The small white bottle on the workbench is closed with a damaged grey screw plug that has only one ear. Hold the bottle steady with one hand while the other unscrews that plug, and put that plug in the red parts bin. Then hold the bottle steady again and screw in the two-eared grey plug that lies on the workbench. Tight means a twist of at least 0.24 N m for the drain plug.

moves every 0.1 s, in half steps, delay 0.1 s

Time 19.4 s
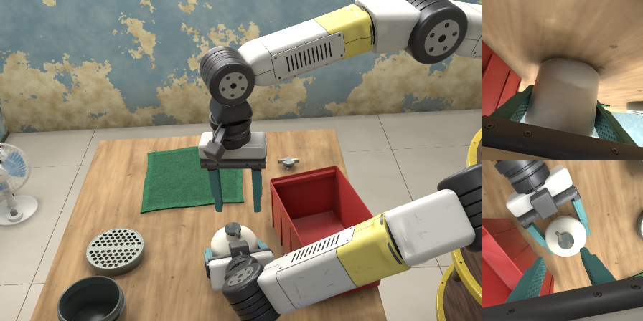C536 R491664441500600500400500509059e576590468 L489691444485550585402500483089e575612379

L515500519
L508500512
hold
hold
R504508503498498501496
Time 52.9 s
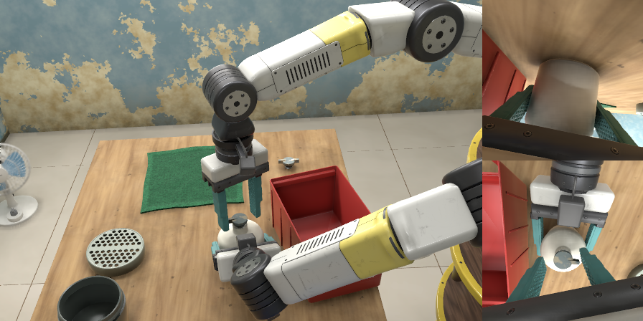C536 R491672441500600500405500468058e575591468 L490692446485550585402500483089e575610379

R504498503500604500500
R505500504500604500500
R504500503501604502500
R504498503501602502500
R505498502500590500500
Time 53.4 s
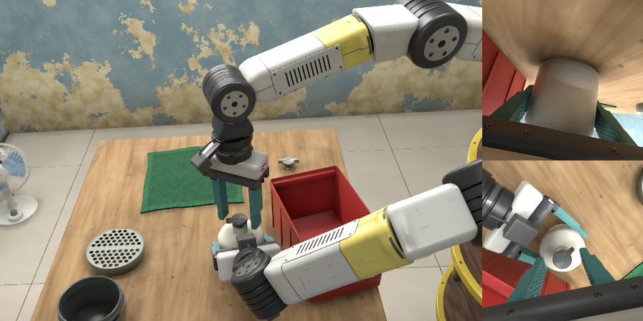C536 R491672441500600500421500562058e576591465 L490692446485550585402500483089e575610379

R504498503498570501500
R503498501500540500500
R504496503500514500500
hold
R504498503500498500460
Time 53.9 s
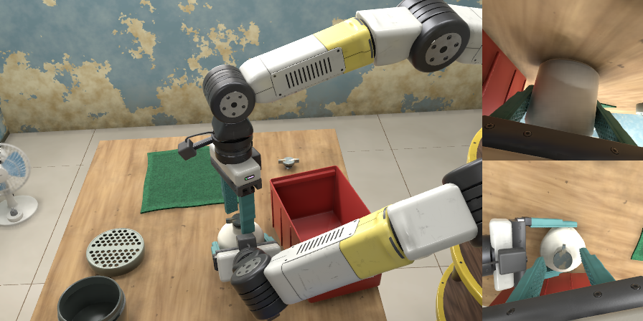C536 R491672441500600500455500589058e576592465 L490692446485550585402500483089e575610379

R503498501500498500460
R504500503500500500460
R505498504500500500460
R504498503500500500468
hold
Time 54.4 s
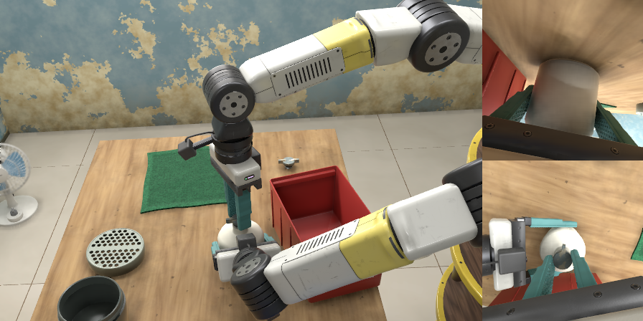C536 R491672441501600500454500589029e576592465 L490692446485550585402500482089e575610379

hold
hold
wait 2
R504498503499472503500
R504498503499440503500
R504498503500416500500
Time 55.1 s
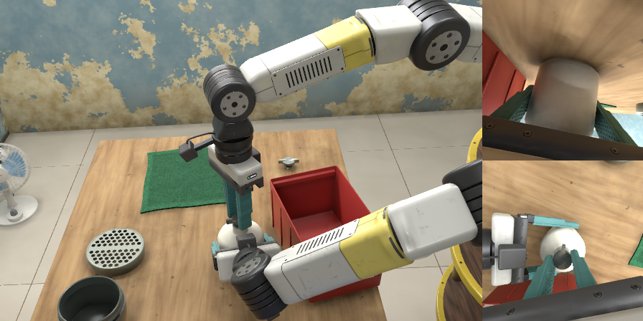C536 R491672441500600500430500572029e576591465 L490692446485550585402500482089e575610378

R504498503500402500500
R504498503500398500500
R504498503500396500500
R504498503500394500500
R505498504500394500500
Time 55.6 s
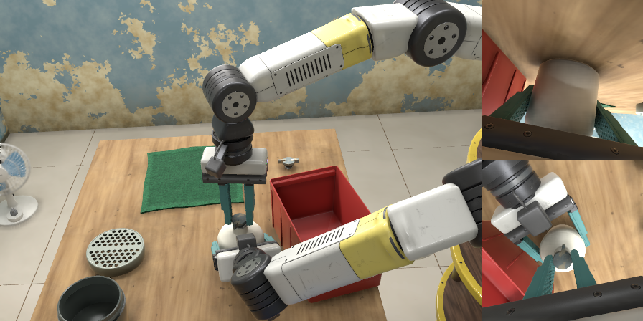C536 R491672441500600500402500482029e575591468 L490692446485550585402500482089e575610379

R506498503500396500500
R505498504499396498500
R504498503499394498500
R504498503500394500500
R505498502500396500500
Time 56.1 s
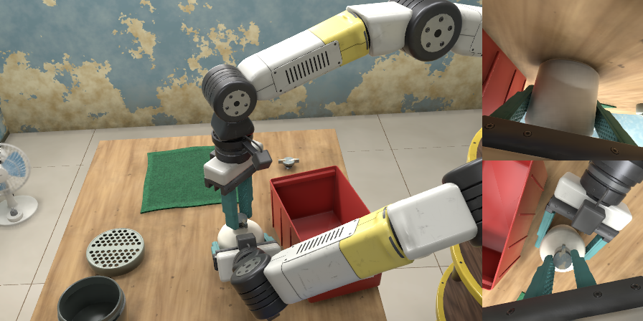C536 R491672441500600500453500412029e574591471 L490692446485550585402500482089e575610379

R506498503500396500500
R505498504500394500500
R505498504502394499500
R504498503502396499500
R505498502502396499500
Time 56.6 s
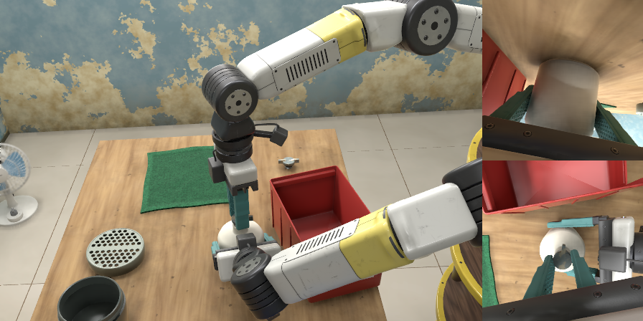C536 R491672441500600500548500412029e573591474 L490692446485550585402500482089e575610379

R505498504500394500500
R505498504500394500500
R505498504500396500500
R504498503500396500500
R504498503500394500500
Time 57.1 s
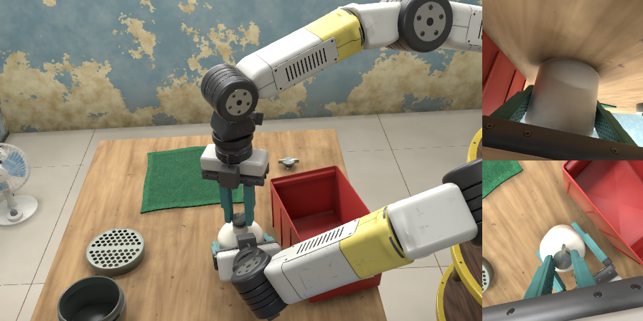C536 R491672441500600500600500492029e572592476 L490692446485550585402500482089e575610379

R504498503500394500500
R505498504500396500500
R505498504501396502500
R505498504501394502500
R504498503500394500500
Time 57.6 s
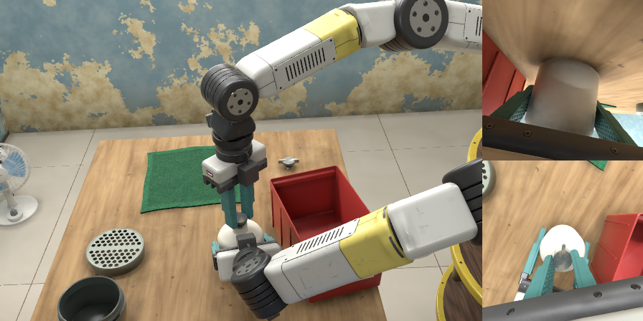C536 R491671441500600500560500580029e571592479 L490692446485550585402500482089e575610379

R504498503500396500500
R504498503500398500500
R504498503500410500500
R504498503500428500529
R504498503500460500500
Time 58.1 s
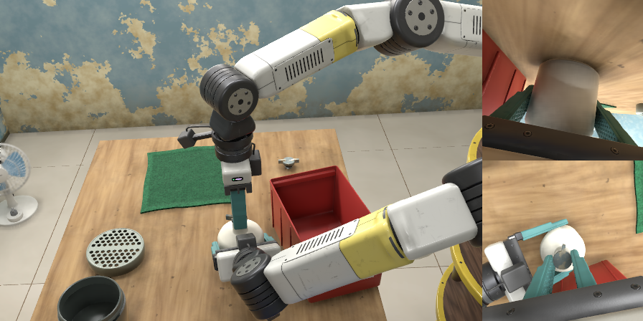C536 R491671441500600500475500597029e570594480 L490692446485550585402500482089e575610379

R504498503500486500500
R505498502
hold
hold
R504498503500506500500
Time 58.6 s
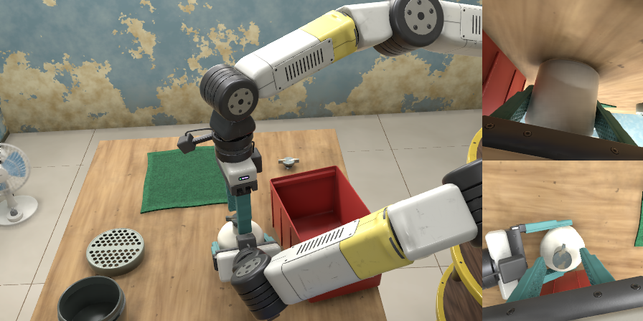C536 R491671441500600500472500596058e570594480 L490692446485550585402500482089e575610379

R504498503500530500500
R504498503500556500500
R504498503500580500500
R504498500500598500500
R504498500501604502500
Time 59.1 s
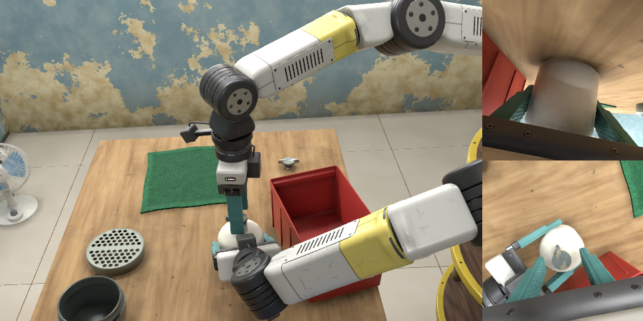C536 R491671441500600500540500592058e571594479 L490692446485550585402500483089e575610379

R504498503501604502500
R504498503500604500500
R504498503500606500500
R504500503500606500500
R504500503498604501500
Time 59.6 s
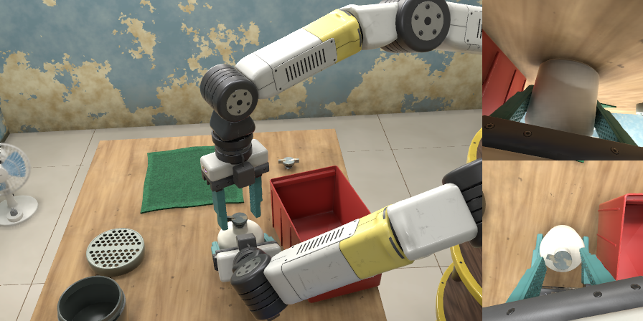C536 R491671441500600500599500517058e572592476 L490692446485550585402500483089e575610379

R505498502498604501500
R505496502500604500500
R504498503500604500500
R502500504500606500500
R504498503500606500500
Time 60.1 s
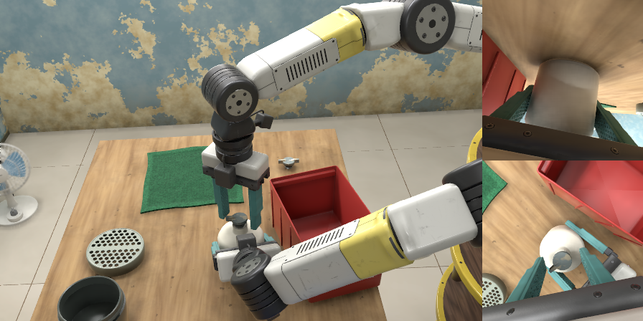C536 R491671441500600500575500434058e573591474 L490692446485550585402500483089e575610379

R504498503500604500500
R504498503500604500500
R504498503500604500500
R504498503500604500500
R504498503500604500500
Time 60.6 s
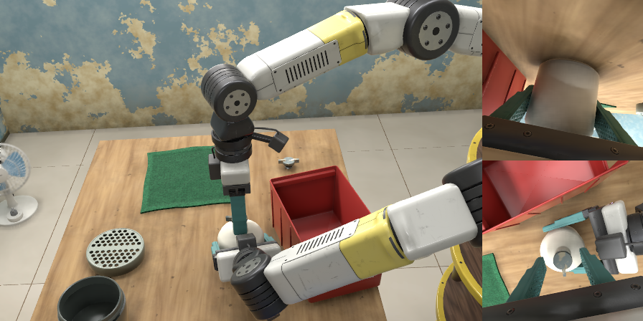C536 R491671441500600500476500403058e574591471 L490692446485550585402500483089e575610379

R505500502500606500500
R505500502498606501500
R504498503499604503500
R504496503500604500500
R504498503500604500500
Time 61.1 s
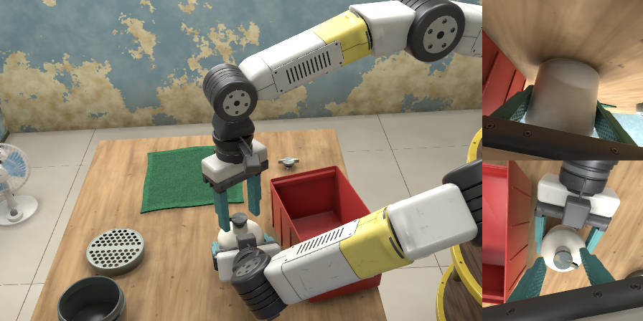C536 R491671441500600500409500459058e575591468 L490692446485550585402500483089e575610379

R504500503500604500500
R504498503500604500500
R504498503500606500500
R504498503500606500500
R504498503500602500500
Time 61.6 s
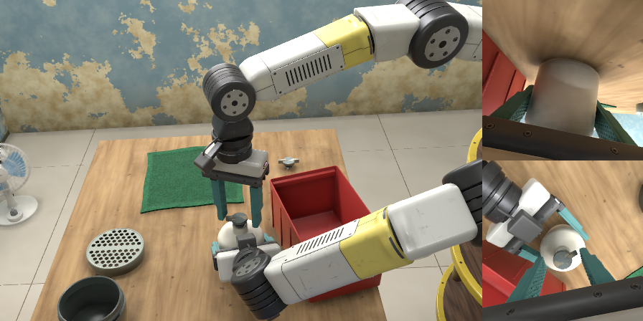C536 R491671441500600500422500562058e576592466 L490692446485550585402500483089e575610379

R504498503501588502500
R505498502501570502500
R504498503500540500500
R502498504500514500500
hold
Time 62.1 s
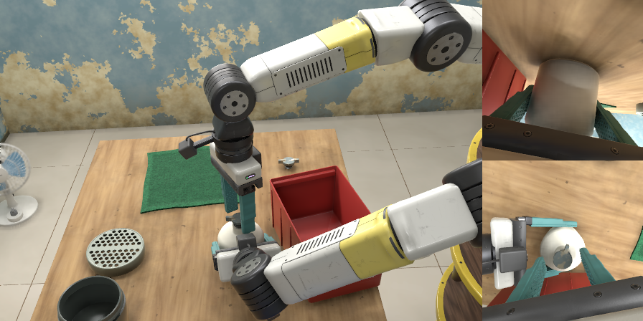C536 R491671441500600500455500589058e576592464 L490692446485550585402500483089e575610379

R505498502500500500460
R504498503500498500460
R504498503498498501460
hold
hold
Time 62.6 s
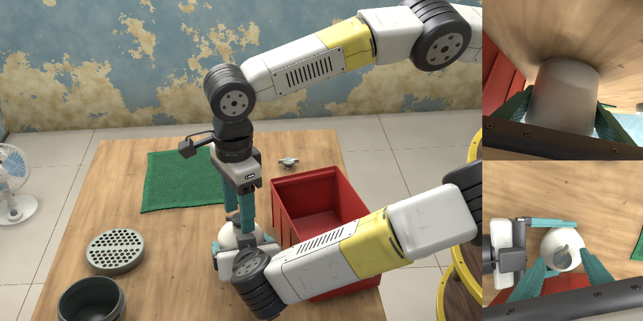C536 R491671441500600500454500589035e577591464 L490692446485550585402500483089e575610379

R504498503500500500460
R504498503500500500471
hold
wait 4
R504498503500472500500
R504498503500440500500
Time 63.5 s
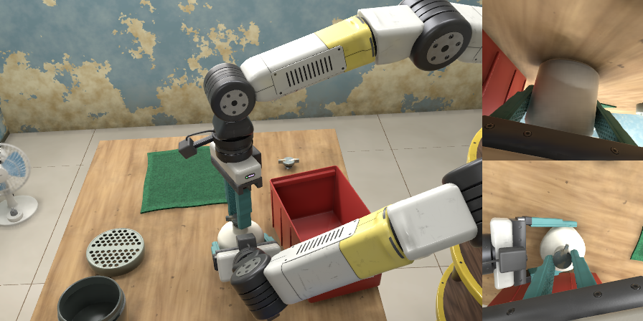C536 R491671441500600500441500581029e576591464 L490692446485550585402500482089e575610379

R504498503500418500500
R504498503500404500500
R504498503500396500500
R504498503500394500500
R504498503500396500500
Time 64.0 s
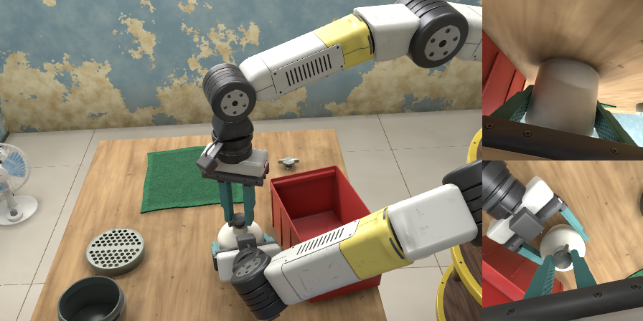C536 R491671441500600500401500511029e575591467 L490692446485550585402500482089e575610378

R505498502500396500500
R505498502500394500500
R505498502500394500500
R504498503499396498500
R504498503499396498500
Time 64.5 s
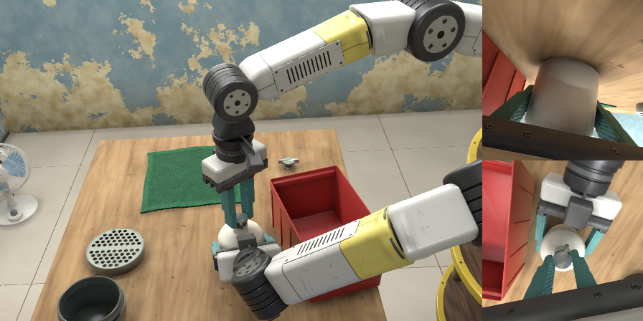C536 R491671441500600500444500417029e575591470 L490692446485550585402500482089e575610378

R506498503500394500500
R506498503500394500500
R506498503500396500500
R505498502500396500500
R506498503501394497500
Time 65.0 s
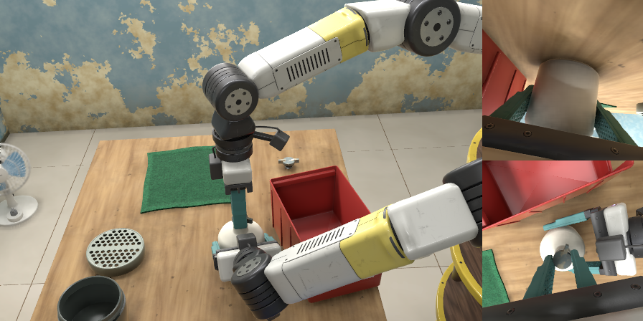C536 R491671441499600500539500408029e574590473 L490692446485550585402499483089e576610378

R505498504501394497500
R505498504500396500500
R506498503500396500500
R505498504500394500500
R504498503500394500500
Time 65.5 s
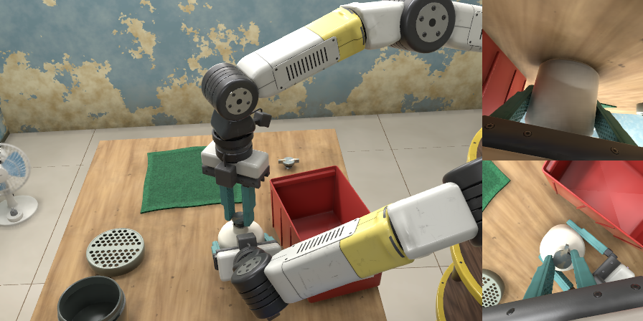C536 R491671441500600500599500483029e573591475 L490692446485550585402500482089e575610379

R505498504500396500500
R505498504500396500500
R505498504500394500500
R504498503502394499500
R504498503500396500500
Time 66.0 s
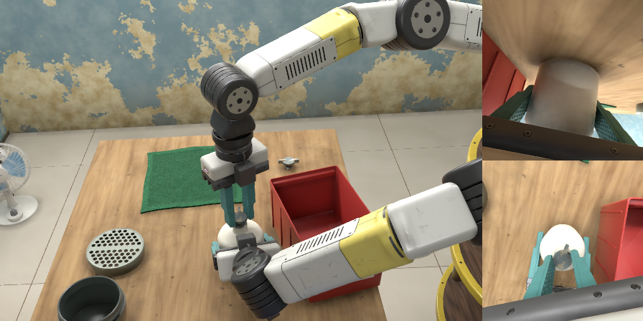C536 R491671441500600500575500566029e572593477 L490692446485550585402500482089e575610379

R505500504500396500500
R505498504501394502500
R504498503501396502500
R504498503500410500500
R504498503500430500529
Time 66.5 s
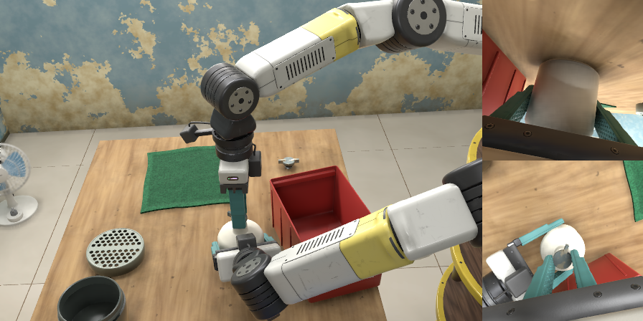C536 R491671441500600500490500600029e571593480 L490692446485550585402500482089e575610379

R504498503500460500500
R504498503500486500500
hold
hold
hold
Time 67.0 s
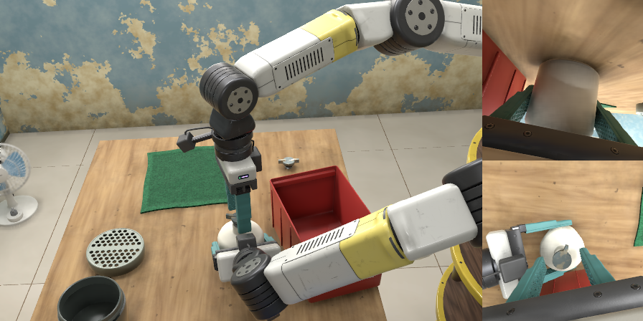C536 R491671441500600500472500596058e571594480 L490692446485550585402500482089e575610379

R504498503500504500500
R504498503500526500500
R505500502500554500500
R505498502500576500500
R504498503500590500500e497510495
R502498504501596502500e497512495
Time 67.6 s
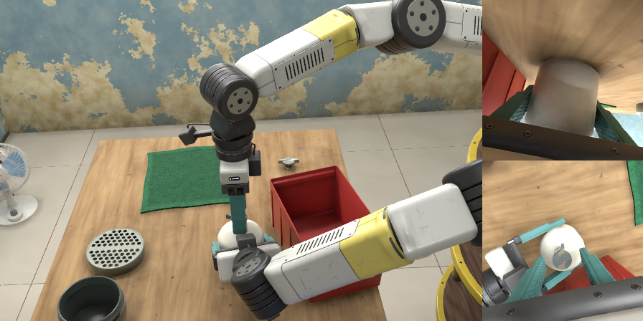C536 R492671441500600500517500599058e571593479 L490692446485550585402500482089e575610379

R504500503500598500500
R505498502500598500500
R504498503500598500500
R504498503500596500500
R504498503500596500500
